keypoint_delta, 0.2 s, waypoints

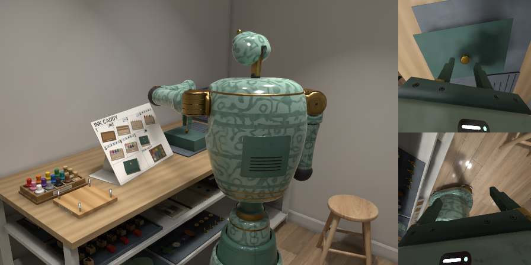R 413 882 1740, 0 100 0, 99 0 11, 110. L -55 612 1916, 0 100 0, -52 -1 86, 45. Base. Camera 1573, 1 32 95, 100 -2 0

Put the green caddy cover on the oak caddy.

R500500500 L499509500502499501501499500 B500500500
